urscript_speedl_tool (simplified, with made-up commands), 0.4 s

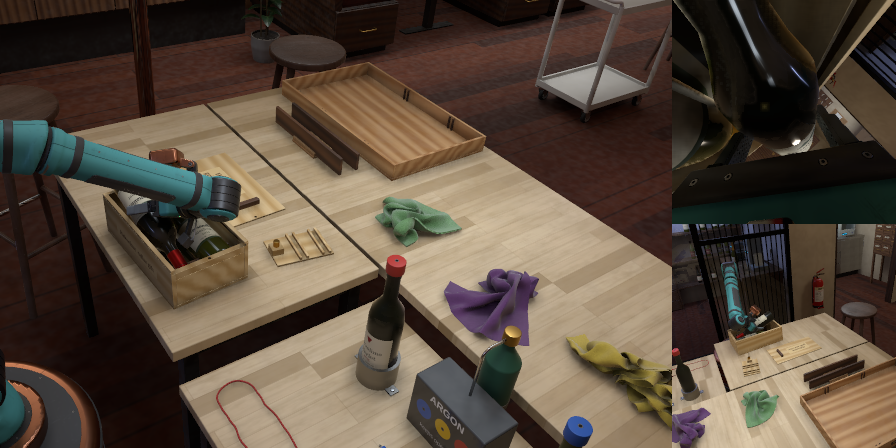R -358 950 1271, -81 47 35, -57 -47 -67, 82. Base. Camera 1063, 5 60 80, 100 -9 0

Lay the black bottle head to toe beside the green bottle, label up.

speedl(in_tool([-0.035, 0.001, 0.023, 0.09, 0.45, -0.04]), a=5)
rq_move(66)
set_base([0.000, 0.000, 0.000])
